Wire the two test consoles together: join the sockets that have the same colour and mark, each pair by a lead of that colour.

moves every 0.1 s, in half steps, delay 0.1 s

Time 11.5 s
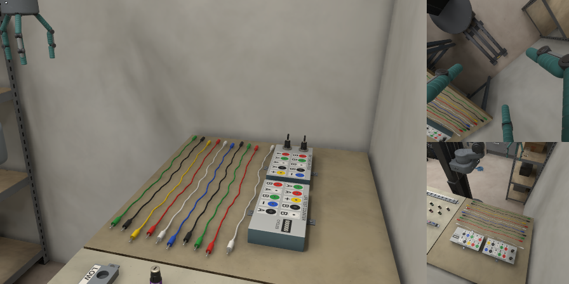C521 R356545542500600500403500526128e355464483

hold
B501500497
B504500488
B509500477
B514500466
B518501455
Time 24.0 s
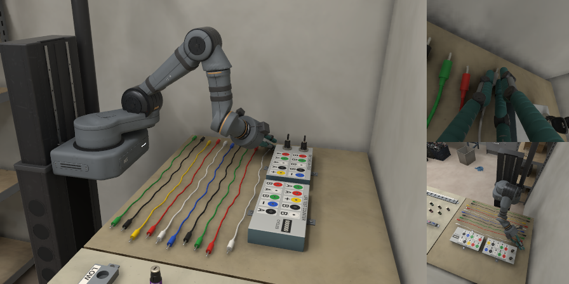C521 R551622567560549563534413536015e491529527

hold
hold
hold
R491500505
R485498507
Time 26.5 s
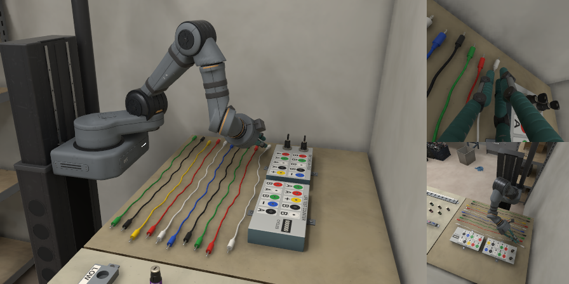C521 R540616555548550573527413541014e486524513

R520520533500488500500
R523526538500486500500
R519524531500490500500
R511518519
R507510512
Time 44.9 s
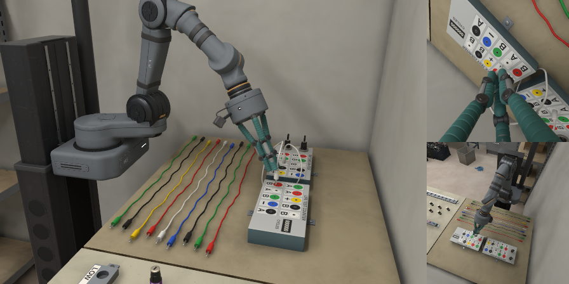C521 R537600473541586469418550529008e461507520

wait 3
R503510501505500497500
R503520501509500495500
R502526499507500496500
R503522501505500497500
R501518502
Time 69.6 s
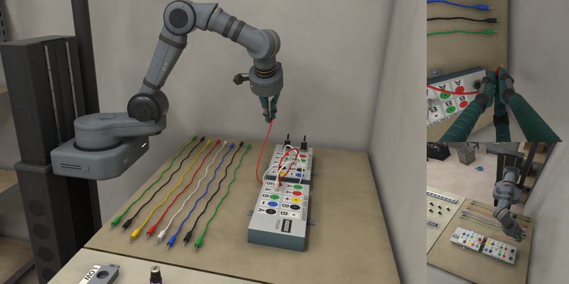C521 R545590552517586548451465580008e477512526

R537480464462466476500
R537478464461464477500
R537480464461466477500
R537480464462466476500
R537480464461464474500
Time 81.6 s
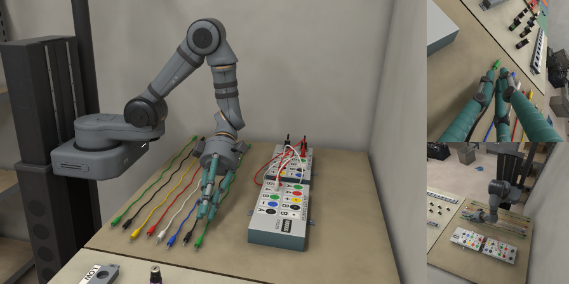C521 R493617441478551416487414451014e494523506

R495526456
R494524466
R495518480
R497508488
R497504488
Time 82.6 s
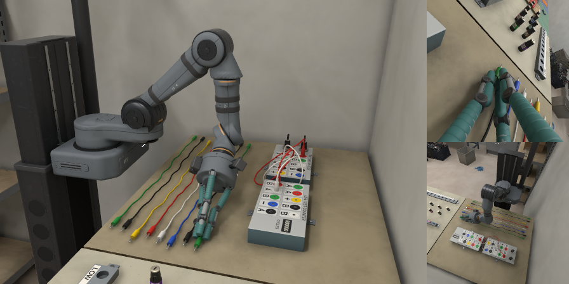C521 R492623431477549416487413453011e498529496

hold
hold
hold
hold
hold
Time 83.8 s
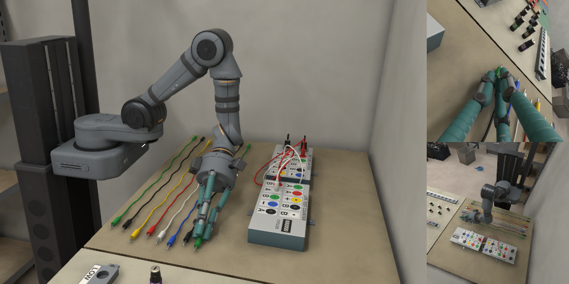C521 R491623431477550416486413452014e497528496

R503494510
R504494511
R502498508
R499504498
R498504489
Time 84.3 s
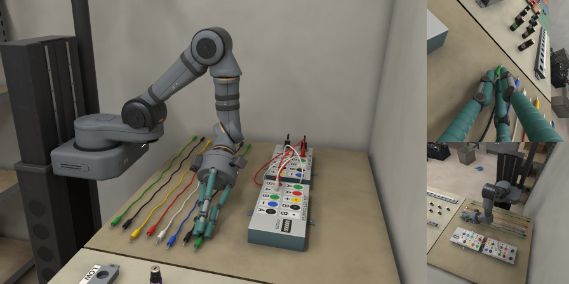C521 R492622432478550416486413452014e497527498

R498504489
R499506494
R498506497500500500486
R500506496
R500506496
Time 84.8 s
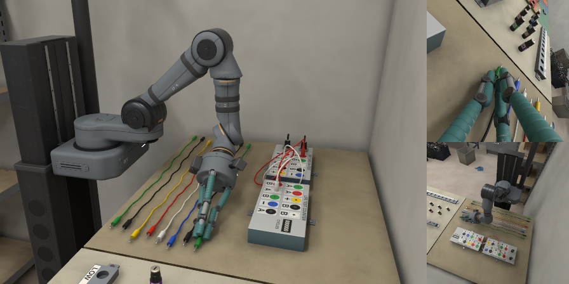C521 R491623431477550416486413452010e497528497

hold
hold
hold
hold
hold
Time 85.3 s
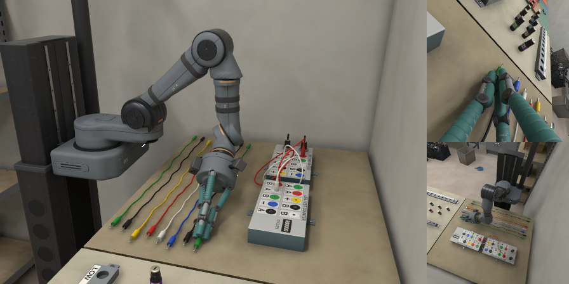C521 R491623431477550416486413452008e498528496

hold
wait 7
R500490496501504495500
R500470496504510488500
R500438500509520476500
R503414505511528468500
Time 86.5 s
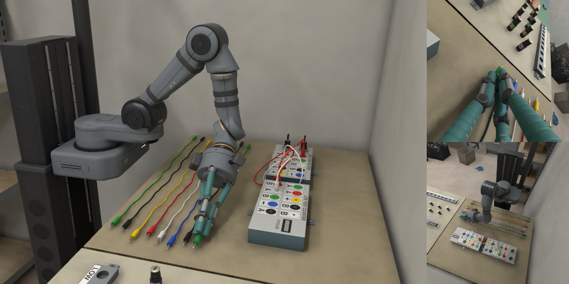C521 R491619430476553419478416451008e494525497

R512410512512534462500
R523418519512536458500
R536432529514536457500
R546442538514536457500
R554456542514538457500
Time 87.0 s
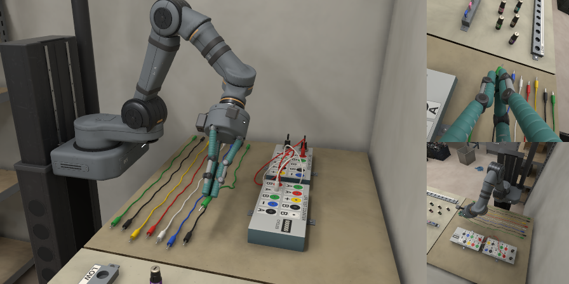C521 R498597436477572435434439456008e471510503

R561466547515538458500
R569474552515538458500
R572480557514538457500
R573482559514536454500
R575480558515536456500
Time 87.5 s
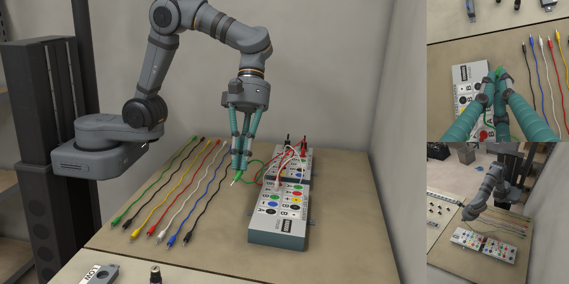C521 R516588450489587452405477480008e470510506

R574480556515536456500
R574482556515536456500
R575480558514536457500
R575480558514536457500
R574484556514536454500
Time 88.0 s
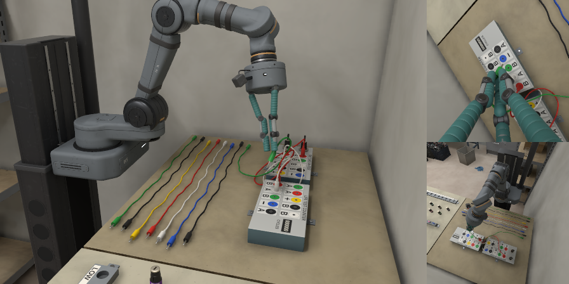C521 R536583466512593464403518514008e471510510

R570488554514536454500
R561502547515534458500e493496535
R550518540512530462500e495498534
R531530524509522472500
R511530510506514482500
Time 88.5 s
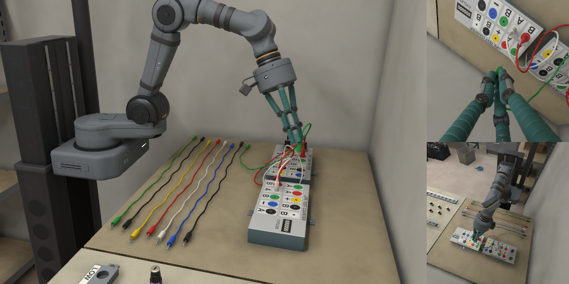C521 R553583479536588468426548547008e470509518

R501518502
R500506500501502497500
hold
hold
hold
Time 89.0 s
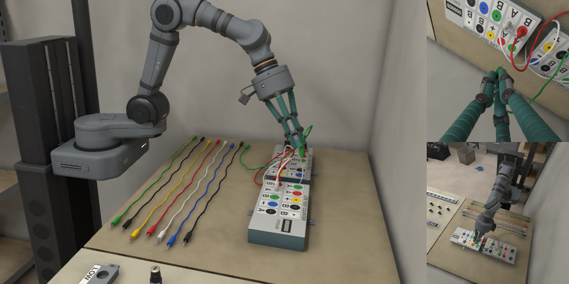C521 R553586479540586468431551551008e469509520

hold
hold
hold
hold
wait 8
R500512500
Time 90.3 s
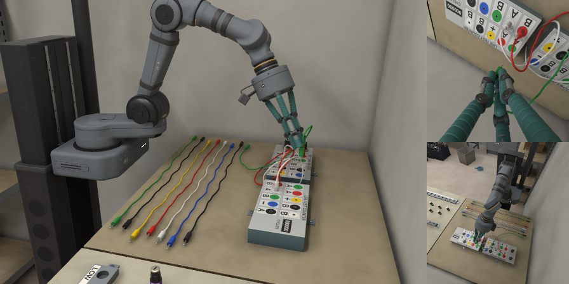C521 R553586479539586468431551551008e469509520

R500526500
R499546498502500499500
R497558499
R497550499502500499500
R498534501502500499500
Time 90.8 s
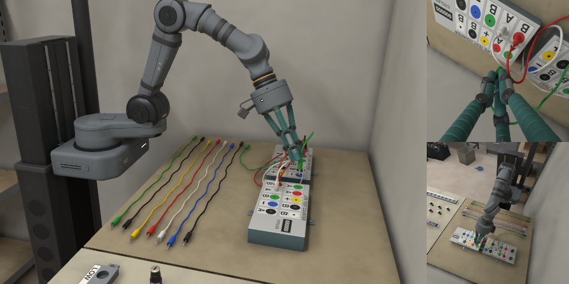C521 R553597479540586468431551552008e471510519

R498516501
hold
hold
hold
hold
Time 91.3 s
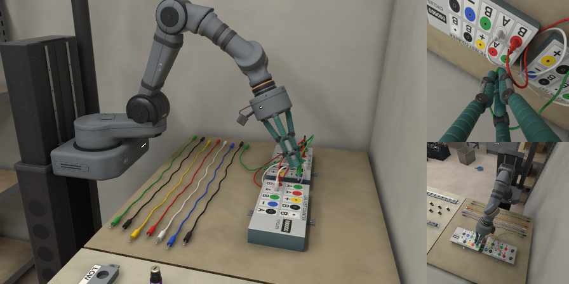C521 R553600479540586469431551552008e473510519

hold
hold
hold
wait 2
R492508498
R486514497501500497500
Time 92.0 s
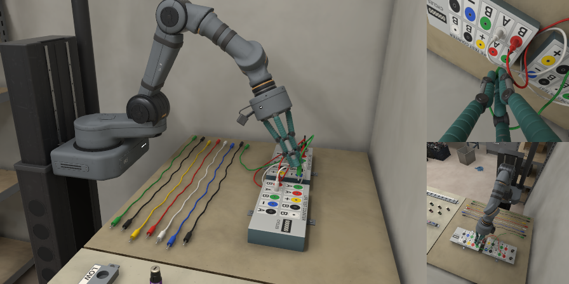C521 R553600479540586469431551552008e473510519

R486520497
R491522496
R502516499
R511508503
R514502503
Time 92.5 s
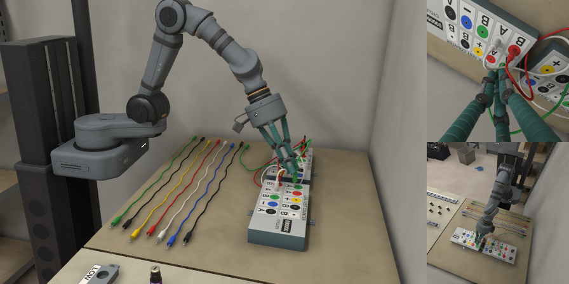C521 R550605478541586469432551552008e473510518

R514500503
R508502502
R503508501
R500510500
R500508500
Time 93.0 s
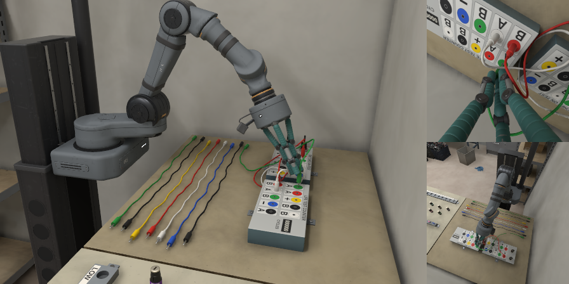C521 R553606479541586469432551552008e475511518

hold
R500506500
hold
hold
hold
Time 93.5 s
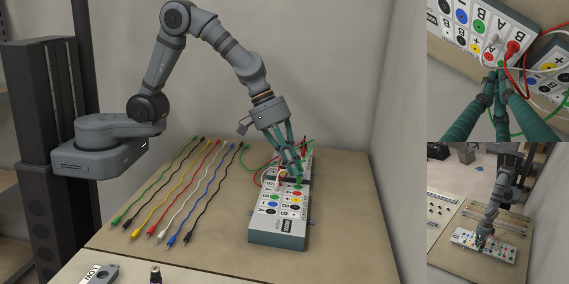C521 R553606479542585469432552552008e475511518

hold
R500512500
R500518500
R498526501
R498528501
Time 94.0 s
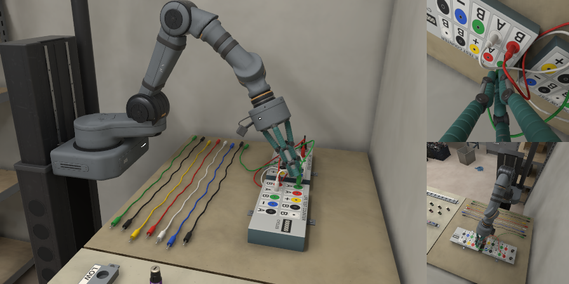C521 R553607479542585469432552552008e476512518

R498532501
R498536501
hold
hold
R498520501
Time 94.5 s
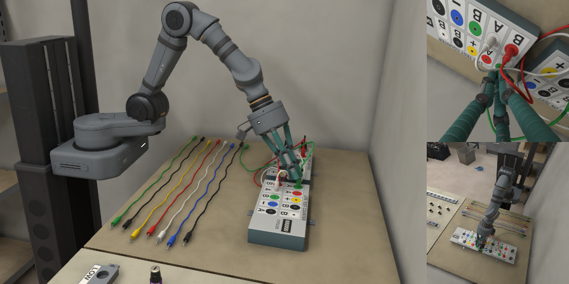C521 R553609479543584468433554551008e477512519

R498512501
R498506501
R497500499
R497498499
hold
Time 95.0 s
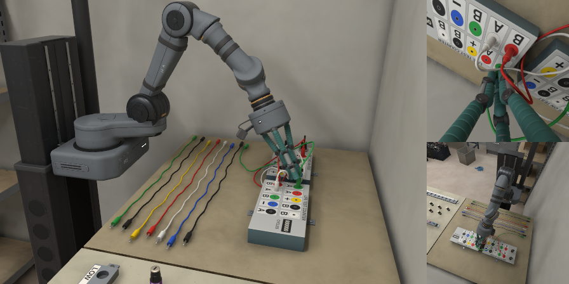C521 R553609479542585469432552552008e477512518

R500498500
hold
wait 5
R500498500500500500510
R500498500500500500506
hold
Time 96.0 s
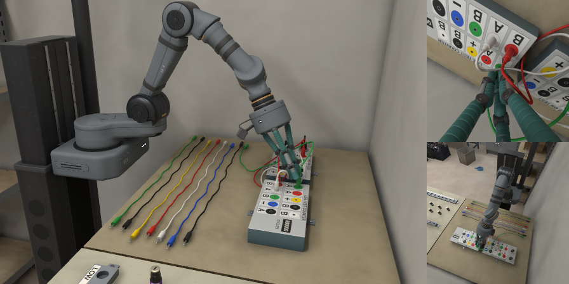C521 R553609479541586469432551552008e477512518

hold
hold
hold
R495490503
R489474509
R479452520503502501500
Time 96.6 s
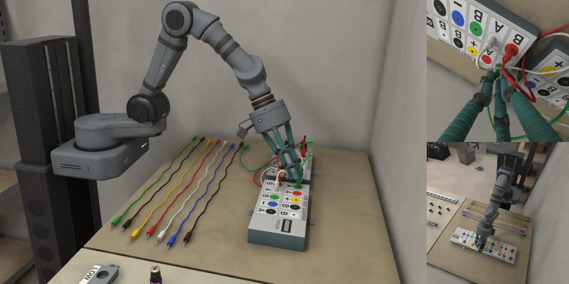C521 R553608479541586469432551552014e476512518

R472438531508506502500
R469444549523516507500
R468458566539524511500
R474472577547526512500
R475478578548528513500
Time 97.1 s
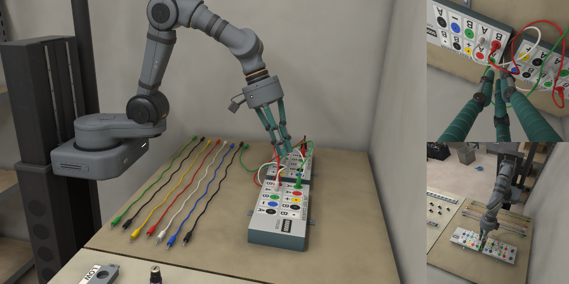C521 R545594490535592479436539567014e466508520

R474482577548528513500
R475488576549528512500
R474494574549530512500
R476498573549530512500
R474506574548528513500
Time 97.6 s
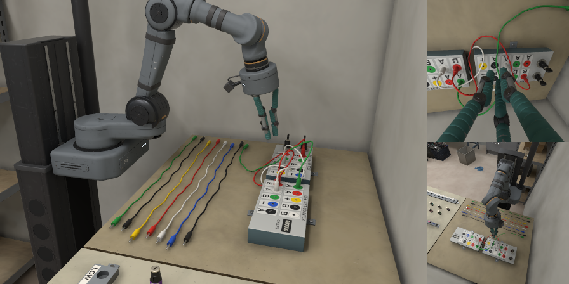C521 R538590511523596514456498590014e466508517

R474514574548528513500
R476522573549530512500
R475528571549530512500e507502496
R474536569548528513500
R474546574548528513500
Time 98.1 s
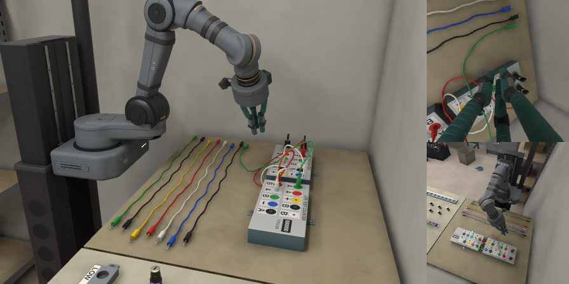C521 R532594530521584549484453587014e466508515

R475556571547528512500
R474562569545528513500
R474562565542526512500
R477558558537524511500e567550464
R483544541527518507500e552548473
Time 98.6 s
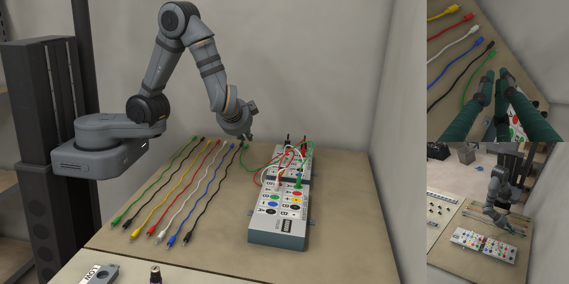C521 R525609550530560574511420559014e477513509

R488526526516510504500e529538487
R494512513507504503500
hold
hold
hold
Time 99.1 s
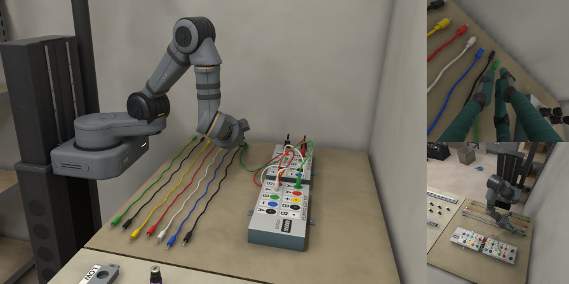C521 R522616556535550579519413546014e485521505

R502506508502498503500
R509512518503498510500
R514520531506498513500e523522523
R517526539507498515500
R511524533504498511500
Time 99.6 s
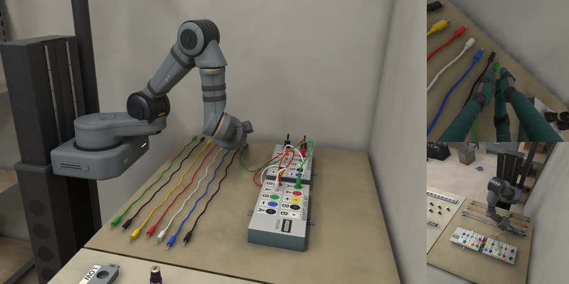C521 R524618560531550581524413544014e489524507

R506518517
R504510511
R504504511
R503504510
R500504504500500500486
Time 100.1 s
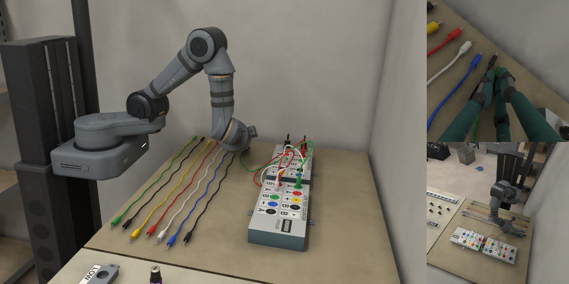C521 R526622566527549583528414542014e494528511

R499504503
R499504503
R499504503
hold
hold
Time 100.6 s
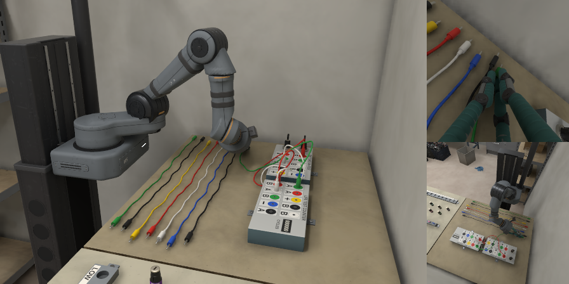C521 R526623566528549583528414542009e494529511

hold
hold
R503496501
R507490500
R512494497497500495500
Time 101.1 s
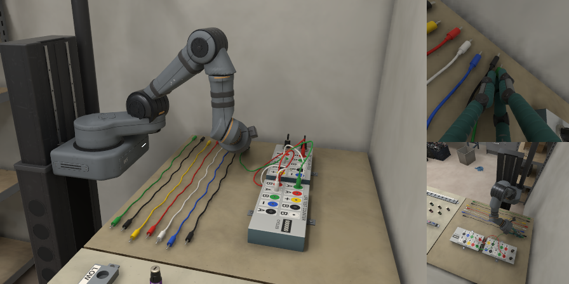C521 R527622566527549583528414542008e494529511

R514504496496500489500
R508506498494500487500
R503506501494502487512
R501506502497502490500
R502506503498500497500
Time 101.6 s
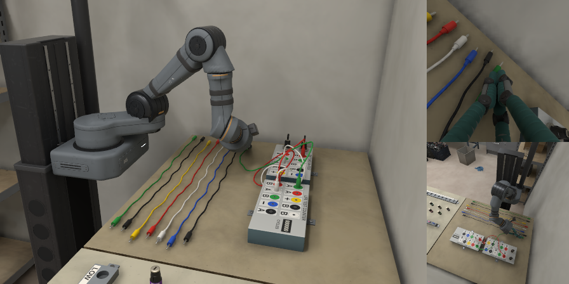C521 R529622565532550581521413545003e493528512

hold
hold
R502506503
R502508503500500500485
hold
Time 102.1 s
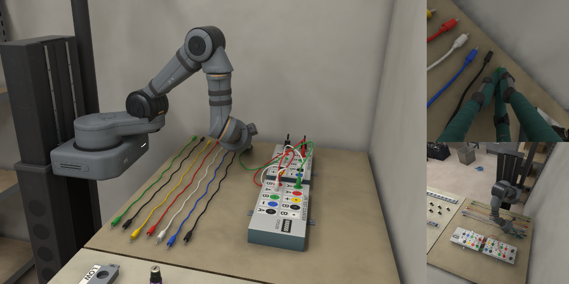C521 R529622565533550580519413546012e493528512

R503508505
hold
hold
hold
hold
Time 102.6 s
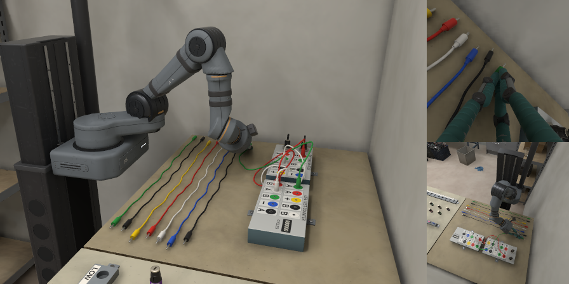C521 R529622565533549580519413545011e493528511

hold
hold
R501508506500500500510
hold
R503506505
R501494502
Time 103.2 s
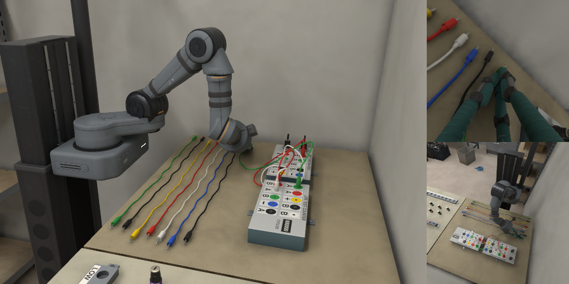C521 R529622565533549581519413545017e493529511

R497482495
R490474471498500501490
R483470449
R484476451
R488486465
